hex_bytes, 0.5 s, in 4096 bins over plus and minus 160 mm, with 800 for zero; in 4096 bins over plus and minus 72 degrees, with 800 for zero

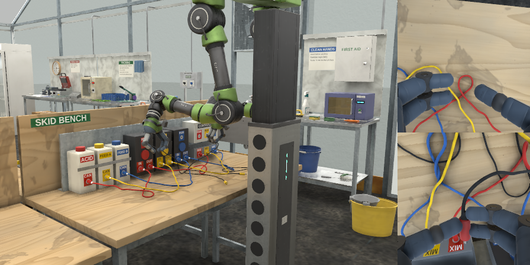R 93 397 2100, -15 98 11, -73 -4 -68, 4, tips 0 -10 127, 12 11 130, -12 12 130. L -178 343 1596, 19 97 -17, -66 0 -75, 24, tips 0 21 130, 12 -20 130, -12 -20 130. Base. Camera 546, 0 16 99, 100 0 0

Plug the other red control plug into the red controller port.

40863A8508058F7772FFF8008008008008008008008008007F57FF800800800800CF6800800800800800800800800800800800800
